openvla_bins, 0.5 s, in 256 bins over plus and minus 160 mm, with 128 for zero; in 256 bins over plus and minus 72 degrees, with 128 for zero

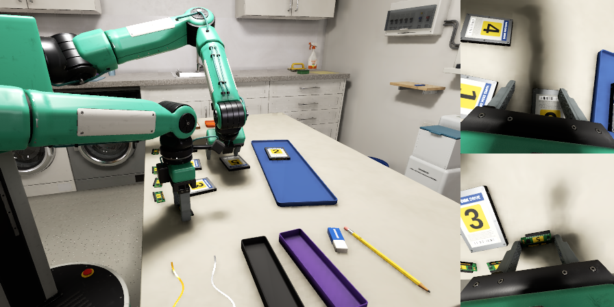R -113 124 627, 1 93 37, 39 34 -85, 63. L -27 1 900, -13 50 86, 97 -12 21, 82. Camera 1163, 0 -93 -38

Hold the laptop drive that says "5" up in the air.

128 128 128 128 128 128 146 132 112 117 128 127 128 191
